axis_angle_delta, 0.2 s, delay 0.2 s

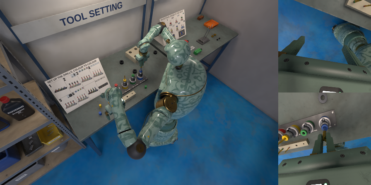R 358 -157 202, 1 0 -100, -54 -84 0, 11. L 353 354 242, 0 0 -100, -42 -91 0, 110. Base. Camera 133 690 1069, 14 -54 -83, -94 -34 7

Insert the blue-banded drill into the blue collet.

right position: 0.0 0.0 -1.0; gripper: 0.0
base: 0.0 0.0 0.0
